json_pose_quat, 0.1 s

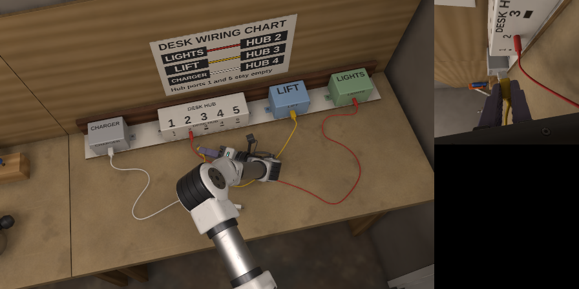R 835 -14 82, 68 70 -21, 4 -32 -95, 13. Base. Camera 299 71 1180, 44 -11 -89, -35 -93 -6
{"arm": {"position": [0.835, -0.014, 0.082], "rotation": [0.546, -0.753, 0.200, -0.308], "gripper": 0.013}, "base": [0.000, 0.000, 0.000]}

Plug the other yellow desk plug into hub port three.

{"arm": {"position": [0.854, -0.036, 0.073], "rotation": [0.556, -0.716, 0.281, -0.315], "gripper": 0.000}}
